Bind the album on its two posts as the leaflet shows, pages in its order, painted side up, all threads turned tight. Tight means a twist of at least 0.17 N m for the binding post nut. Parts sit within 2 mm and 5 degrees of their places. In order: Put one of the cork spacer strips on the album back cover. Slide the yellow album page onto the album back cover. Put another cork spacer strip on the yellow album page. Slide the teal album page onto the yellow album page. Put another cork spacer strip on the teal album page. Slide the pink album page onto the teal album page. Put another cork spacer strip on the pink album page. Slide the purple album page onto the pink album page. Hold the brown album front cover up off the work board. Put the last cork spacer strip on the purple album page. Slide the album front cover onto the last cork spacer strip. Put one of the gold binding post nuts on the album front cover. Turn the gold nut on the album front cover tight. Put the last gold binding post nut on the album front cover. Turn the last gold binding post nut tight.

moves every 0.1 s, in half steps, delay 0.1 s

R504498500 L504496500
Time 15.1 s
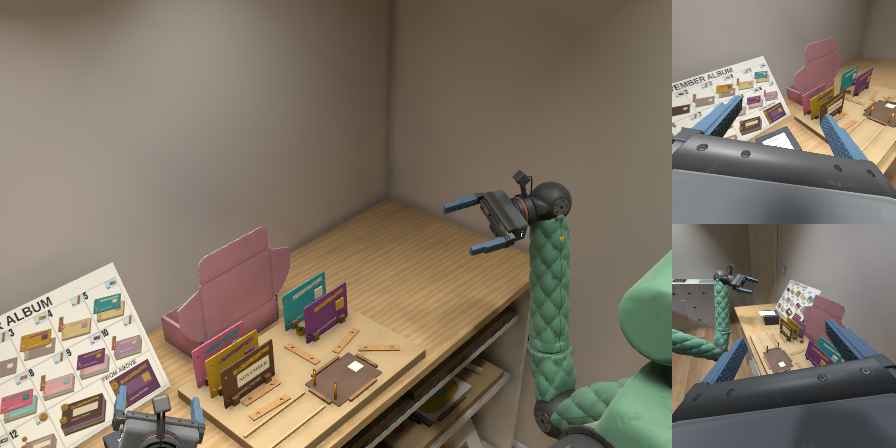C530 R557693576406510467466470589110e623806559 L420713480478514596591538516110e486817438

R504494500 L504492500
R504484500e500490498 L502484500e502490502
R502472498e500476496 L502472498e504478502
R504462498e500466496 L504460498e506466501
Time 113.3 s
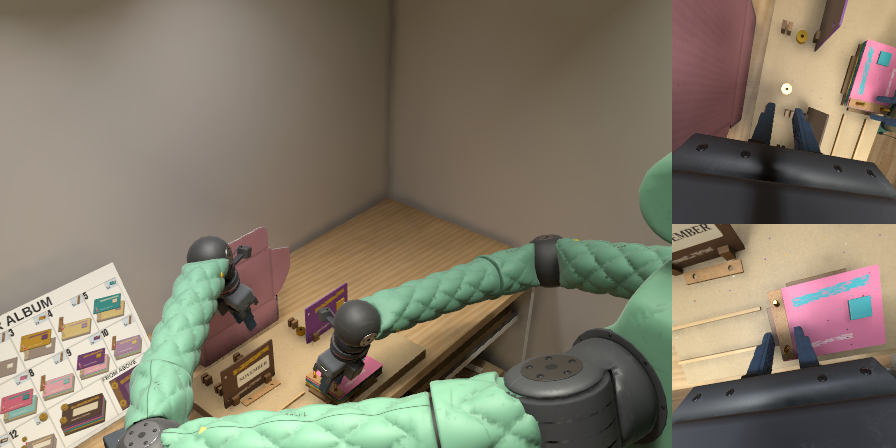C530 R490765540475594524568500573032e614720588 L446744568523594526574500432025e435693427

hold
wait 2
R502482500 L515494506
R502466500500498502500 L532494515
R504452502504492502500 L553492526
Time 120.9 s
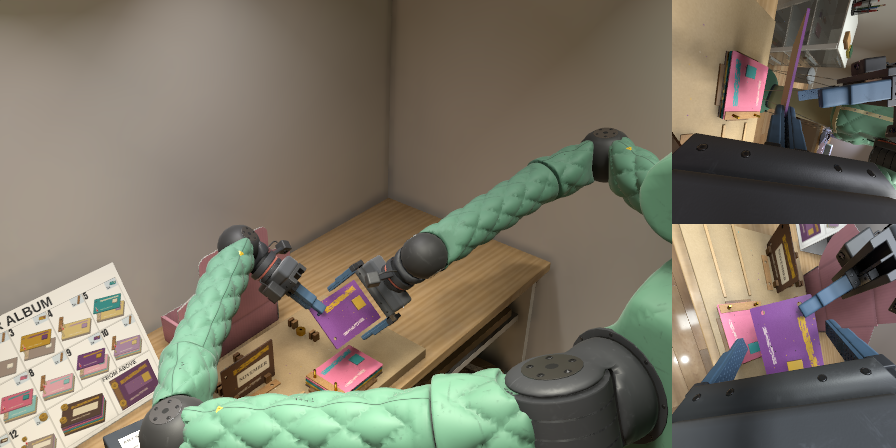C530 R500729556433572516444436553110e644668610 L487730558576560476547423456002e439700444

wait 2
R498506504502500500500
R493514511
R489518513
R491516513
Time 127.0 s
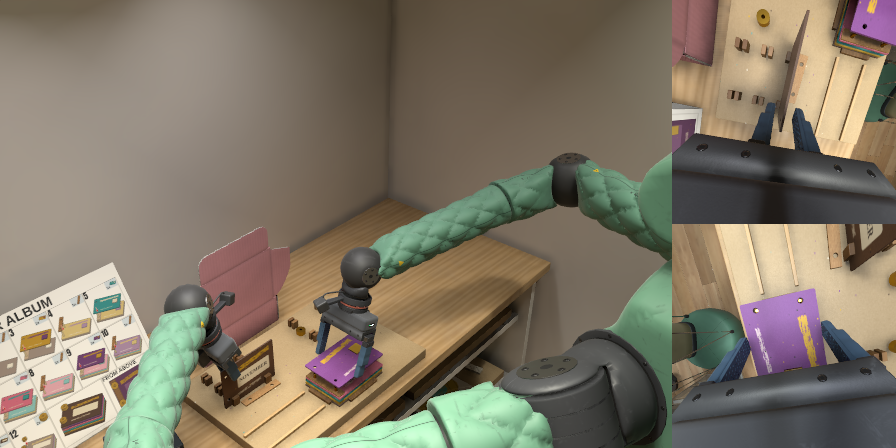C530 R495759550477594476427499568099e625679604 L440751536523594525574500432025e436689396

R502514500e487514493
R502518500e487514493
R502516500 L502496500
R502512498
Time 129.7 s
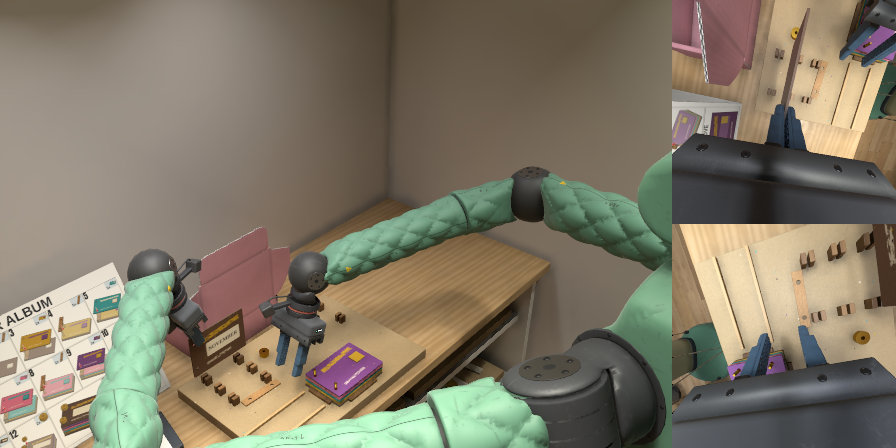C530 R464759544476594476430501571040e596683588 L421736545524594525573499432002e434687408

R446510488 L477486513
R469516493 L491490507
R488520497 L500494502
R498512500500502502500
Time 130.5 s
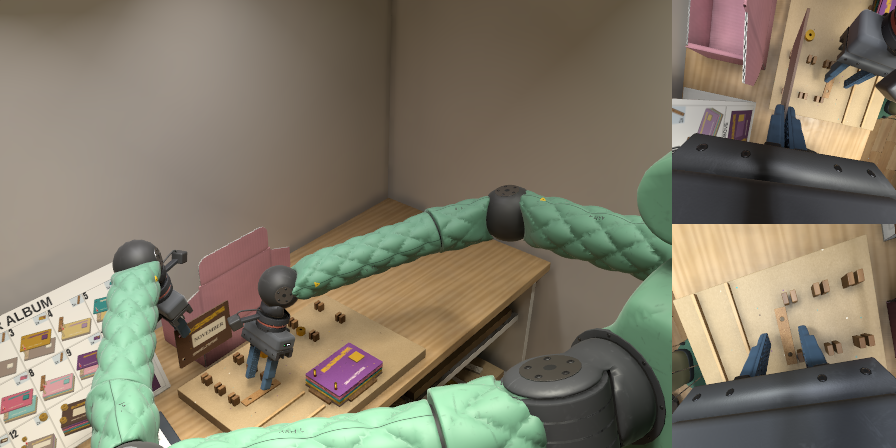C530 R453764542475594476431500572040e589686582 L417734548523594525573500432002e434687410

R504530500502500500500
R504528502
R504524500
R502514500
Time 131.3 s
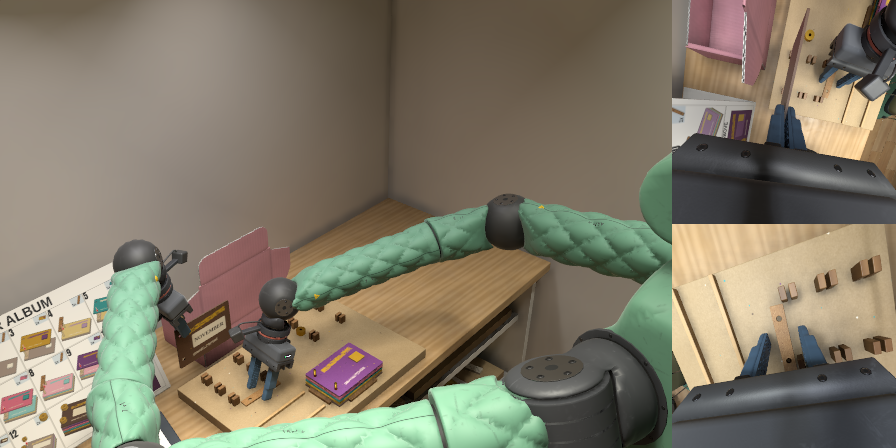C530 R453771543475594476431500572040e588691581 L417734548523594525573500432002e434687411

R504480500
R506466497500498502500
R506460497e489484495
R506468497e487490491
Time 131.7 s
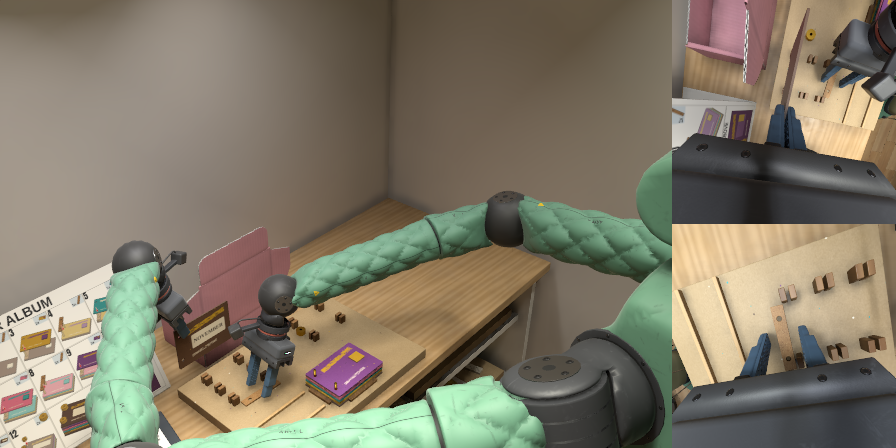C530 R453768543475594476431500572040e588689582 L416734548524594525573499432002e434687410

R504476500
hold
R502494500
hold
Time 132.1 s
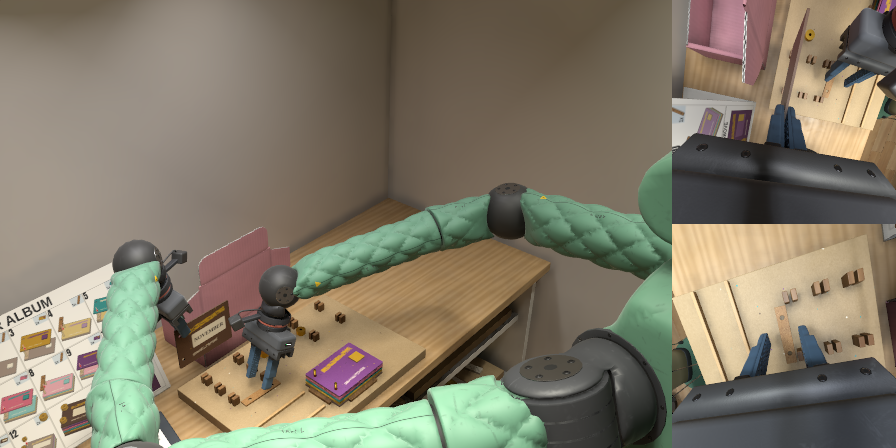C530 R453763543475594476430499572040e589685583 L417734548523594525573500432002e434687410

hold
R504508500
R504518500500498498500
R504522498
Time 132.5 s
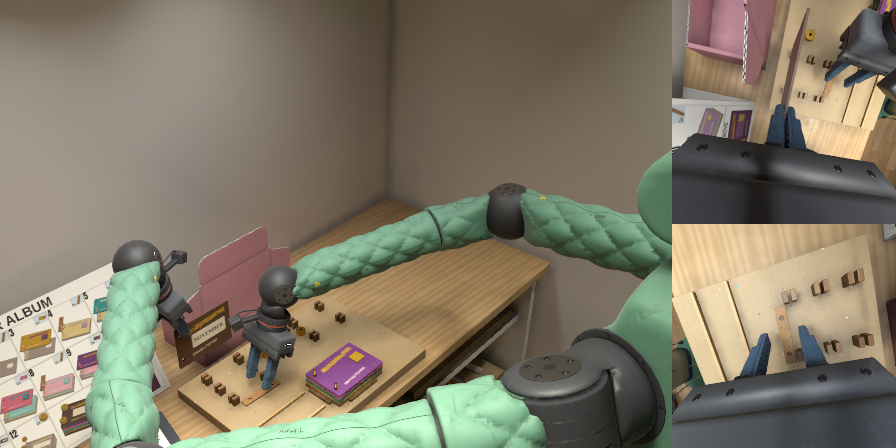C530 R453764543475594476430500572040e589686583 L417734548523594525573500432002e434687410

R502520500
R502518500
R504514498
R504506498
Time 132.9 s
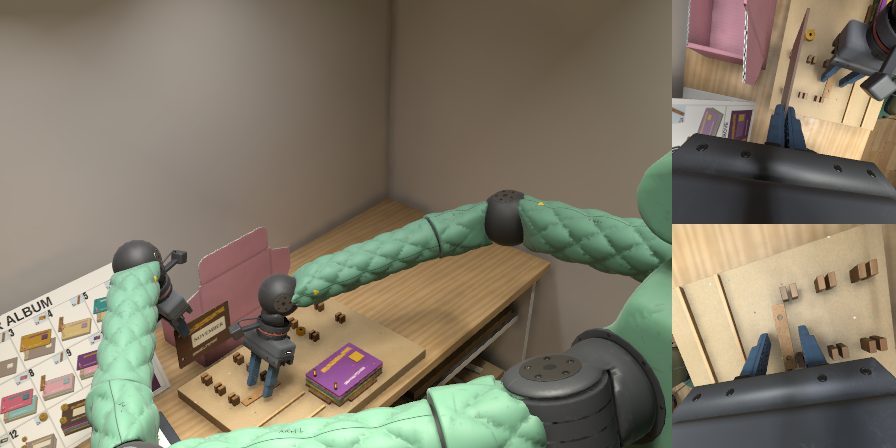C530 R453770543476594476430501571040e588689581 L417734548523594525573500432002e434687410

hold
hold
R502496500502500500460
hold
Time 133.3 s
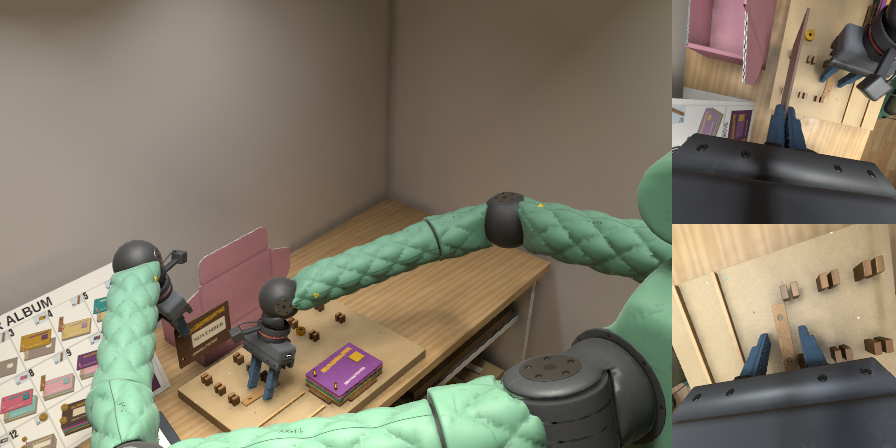C530 R453771543476594476430500571040e588690581 L417734548523594525573500432002e434687410

hold
hold
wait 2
R504486498500502502500
R506478497500506502500
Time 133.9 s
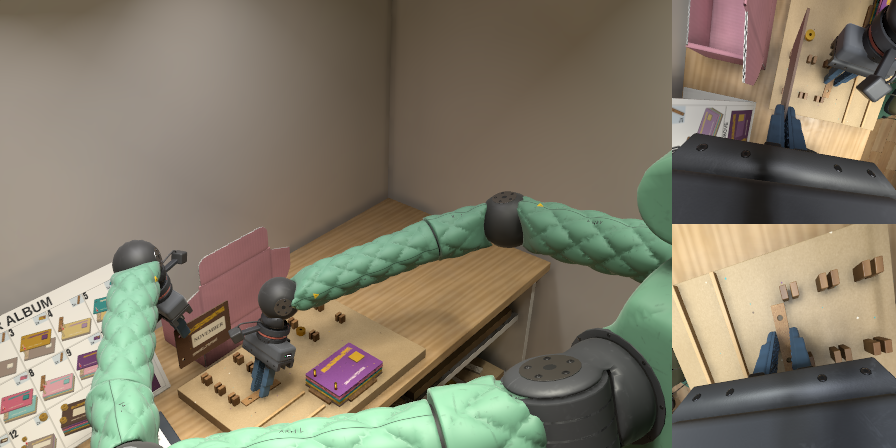C530 R453771543476594477430500571017e588689581 L417734548523594525573500432002e434687410

R512480497500514500500
R515486494498522500500
R519488494500528500500
R522486496500534500500
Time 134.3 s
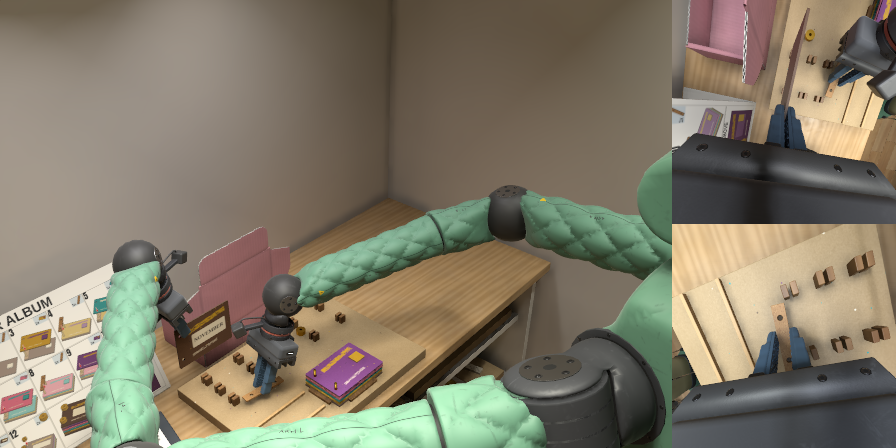C530 R455768542474594479437500578017e590687583 L417734548523594525573500432002e434687410

R523486493500536500500
R525486493500538500500
R525486493500538500500
R525486493500536500500
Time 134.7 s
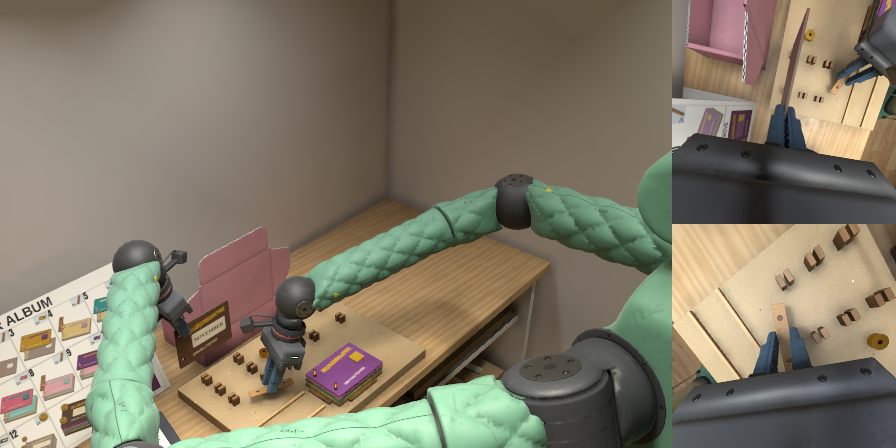C530 R459766541469594487461500592017e593681587 L417734548523594525573500432002e434687410

R525486493500536500500
R525486493500538500500
R525488493500538500500
R525488493500538500500e494486497
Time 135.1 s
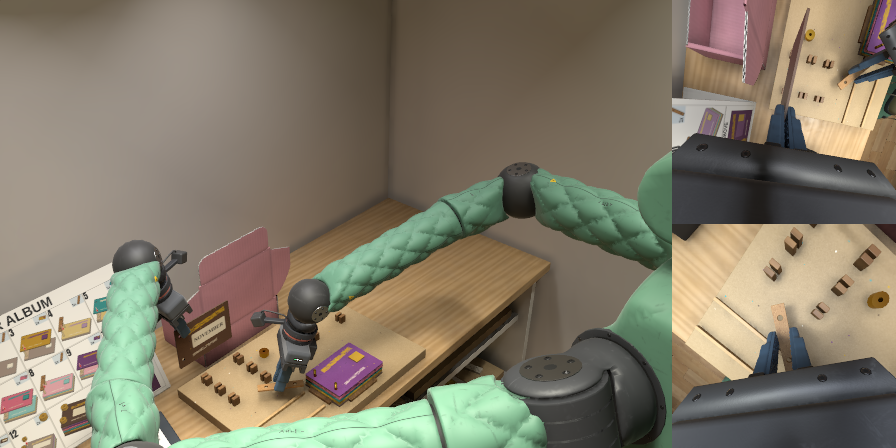C530 R465763540466594497492500600017e596675589 L417734548523594525573500432002e434687410

R526486495500538500500e491490495
R527486493500536498500e496496496
R527488493500536498500e489498493
R527488493500538500500
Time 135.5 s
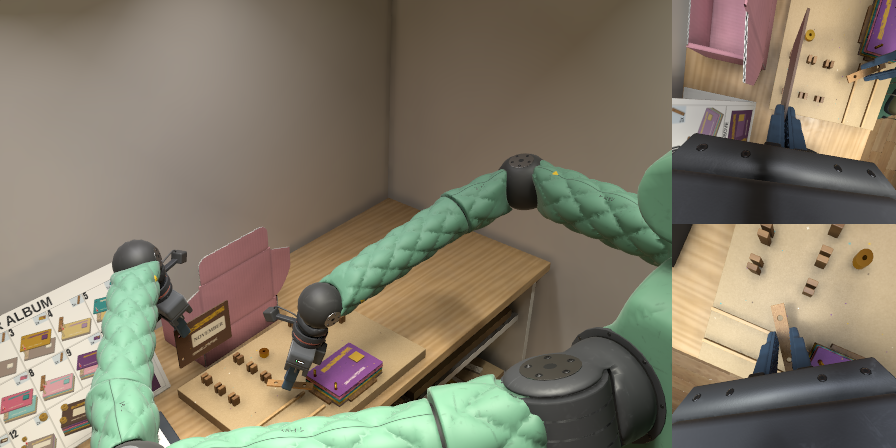C530 R469761539467594505517500599017e596672590 L417734548523594525573500432002e434686410

R527486493500538500500
R526484495502538500500
R527486493502536500500
R527488493500536500500
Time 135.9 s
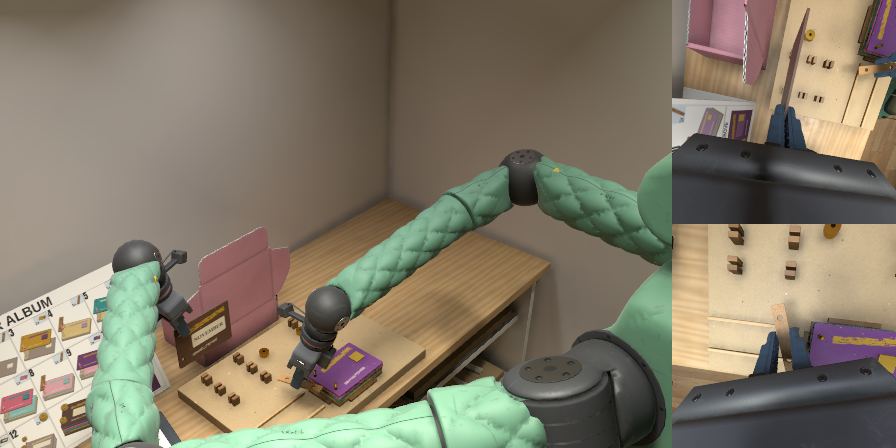C530 R475759538470594515544500590017e596669590 L417734548523594525573500432002e434687410

R523490493500530500500
R518490496500524500500
R514492496500518500500
R512494497500512500500
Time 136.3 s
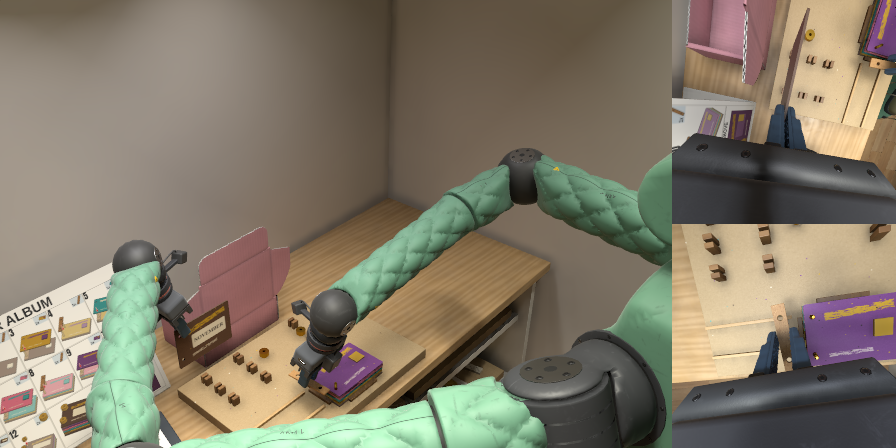C530 R480757536474594522565500576017e596669590 L417734548523594525573500432002e434687411

hold
R504496498500502500500
hold
hold
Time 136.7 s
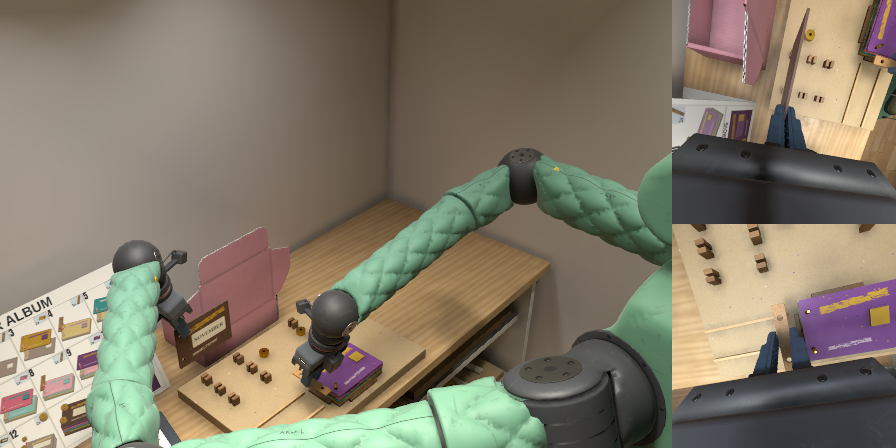C530 R480757536476594523568500573017e596669590 L417734548523594525573500432002e434687411

hold
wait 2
R518498514
R532500531e524504516
R534498535500500502500e526498517
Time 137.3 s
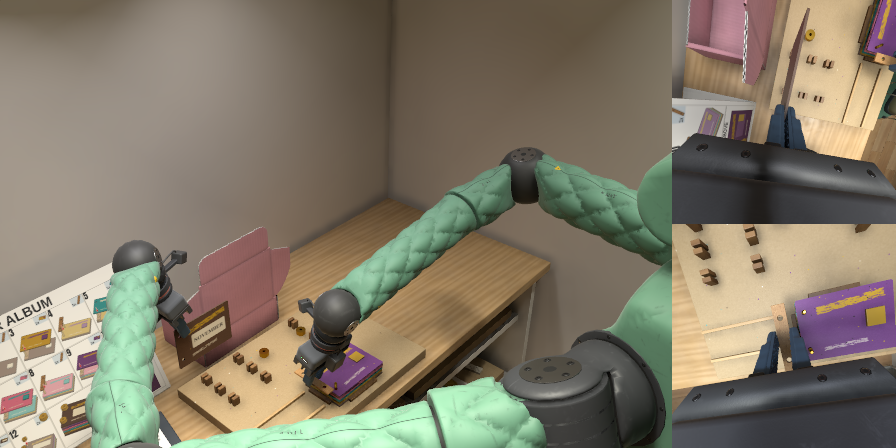C530 R483757540475594523568500573017e599668592 L417734548523594525573500432002e434687411

R529498527e519504512 Le500506518
R520502516
R509500507
R506510499
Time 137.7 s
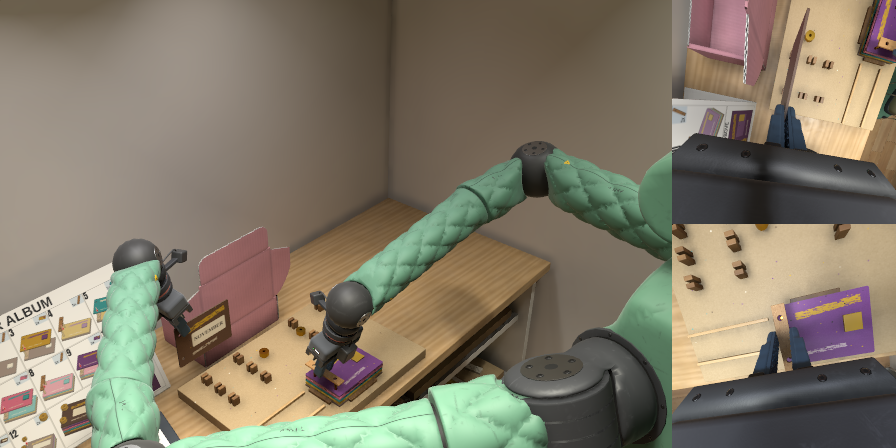C530 R487757543475594523568500573017e603667594 L417734548523594525574500432002e434686410

R502510500
R502512500
R504514500
R504512500
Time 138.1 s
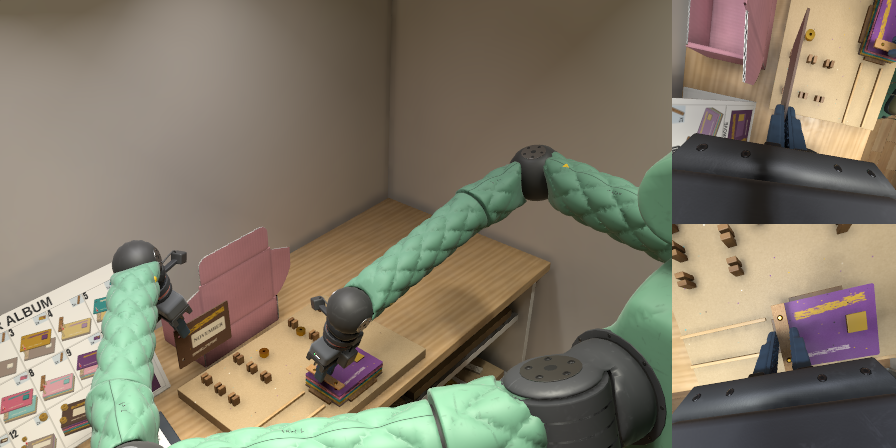C530 R487761544475594523568500573017e603669594 L417734548523594525574500432002e434686410

R502510500
R502504500
hold
hold
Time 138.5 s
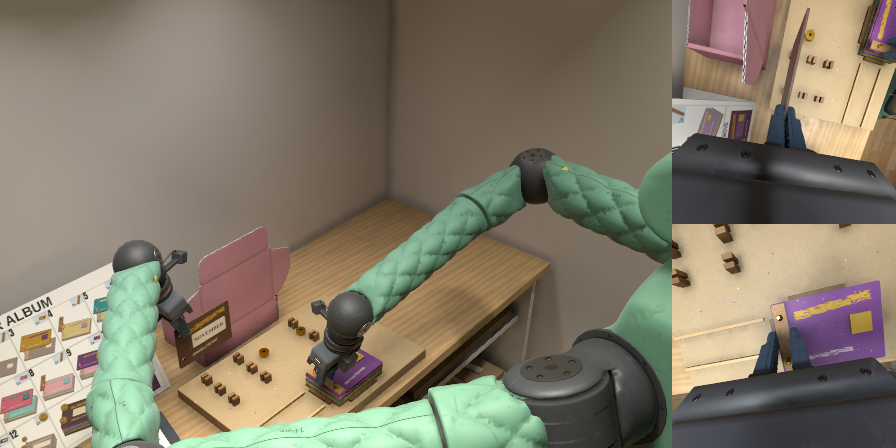C530 R487763544475594523568500573017e603671594 L417734548523594525573500432002e434686410

R502496498500500500515
hold
hold
hold
hold
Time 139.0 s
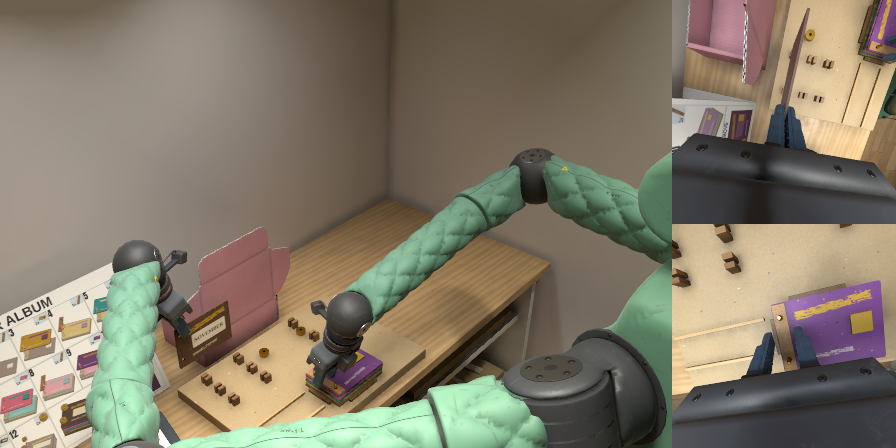C530 R487763544475594523568500573032e603671594 L417734548523594525573500432002e434686410

hold
R504486502502496502500
R506476501504492502500
R507474505508486499500
R509476507512480499540
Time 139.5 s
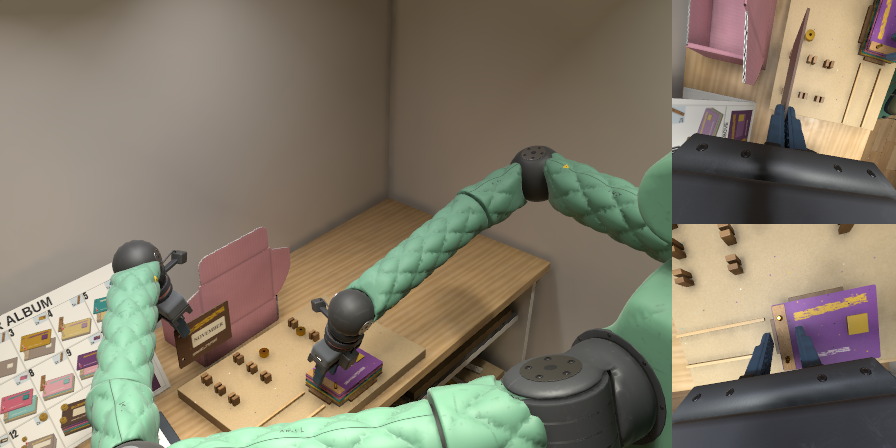C530 R488760544474593524565499576032e604668595 L417734548523594525573500432002e434686410

R511476507514474500540
R513474509516470502540e506470503
R513474511516468500540e504468502
R511472509516466500540e508470503
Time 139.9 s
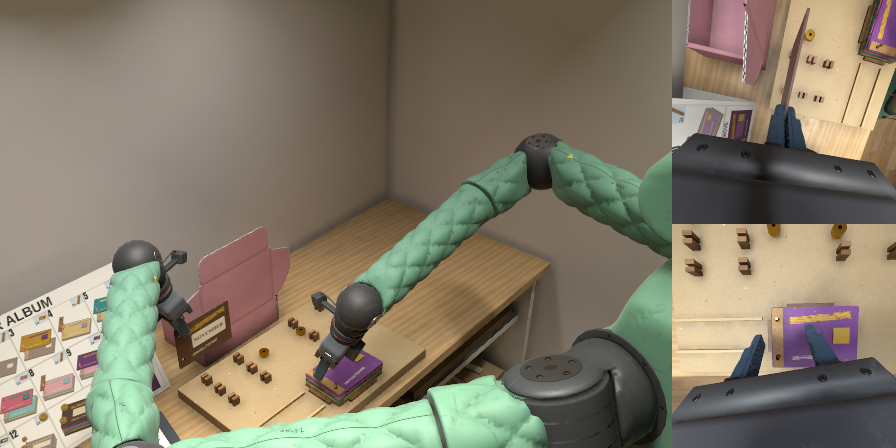C530 R489756546469591528551491586067e606662596 L417734548523594525573500432002e434686410

R513474509516466500524e510470503
R513474511518466500500 L504496500
R511472511518468500500 L516494502498500496500
R513474509516468500500 L534494502493500491500
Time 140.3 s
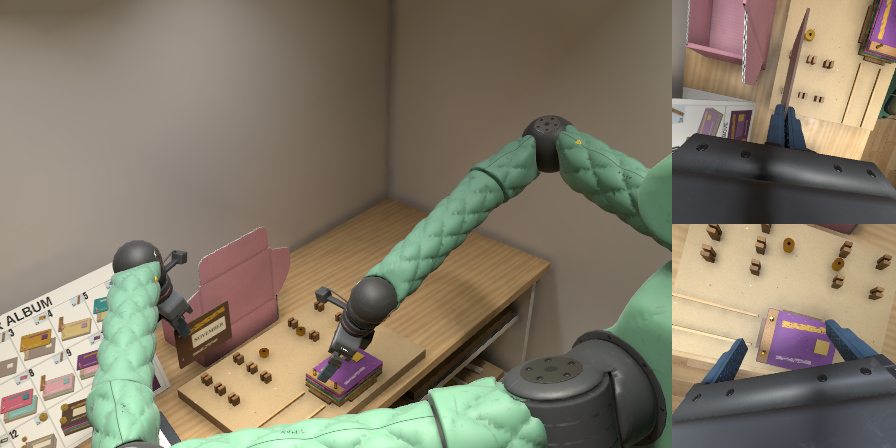C530 R491750548461587531527479594110e609653597 L417734548523594525573500432002e434687410

R513474509516468502500 L561494505486500485500
R511472509516468502500e512472503 L584494511480500480500
R513474507516466500500e512468501 L598494513477502476500
R513472509518466500500e514468500 L608492512475502473500
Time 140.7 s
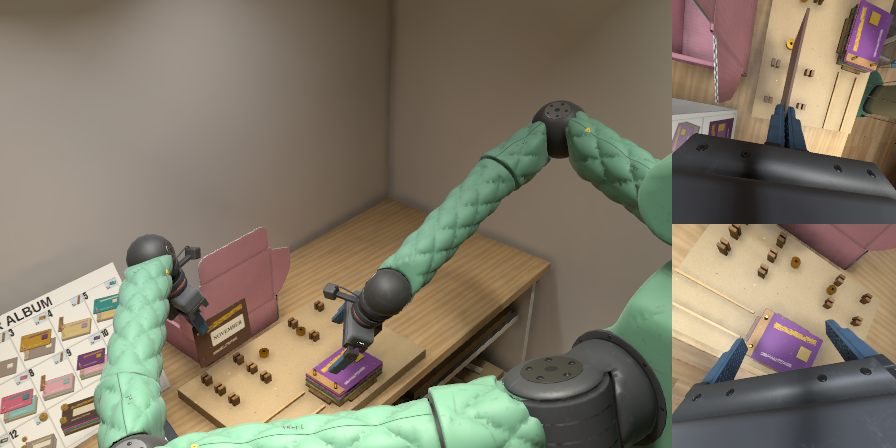C530 R494744551451582530500465594110e615643599 L431733550535593514572482433002e434688418

R513474507518466500500e514474500 L612492512473500471500
R511472507516468500500e514472500 L608488514473500473500
R513472507516468500500e516472500 L610488514475500473500
R513472507516466500500e518472500 L612488514475500471500
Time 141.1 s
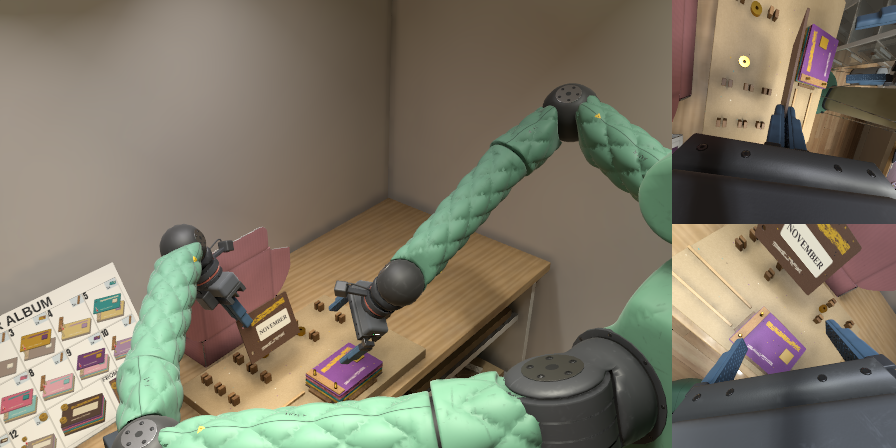C530 R496739553444578528477453585110e620635599 L455732553554584496566455439002e435692430

R513474507516466500500e520468500 L606488513475500473500
R513472509516468502500e518468498 L602488513475500473500
R513472507516468502500 L592490512479500476500
R513476505516470500500 L572490510484500482500
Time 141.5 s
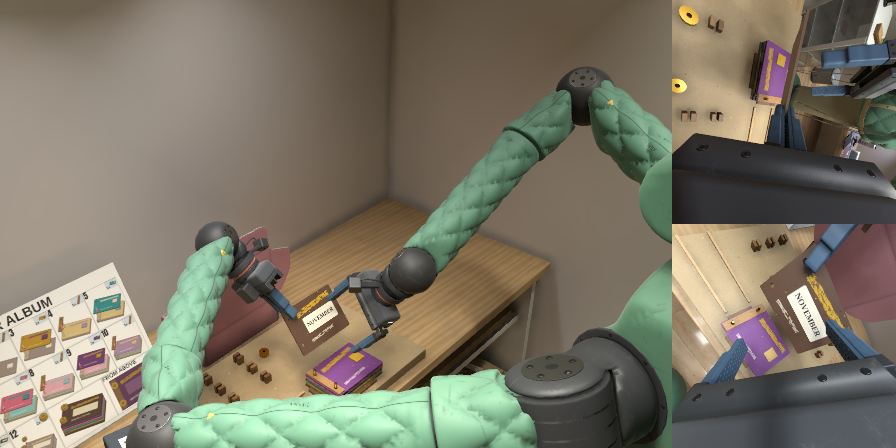C530 R498734555437574522458443571110e626627599 L477730557570569482554432450002e437697441

R511478505514472500500 L553492506486500485500
R510482503510478501500 L534494502491500491500
R508486501508484499500 L518496502
R506490499506490499500 L508496501500500498500
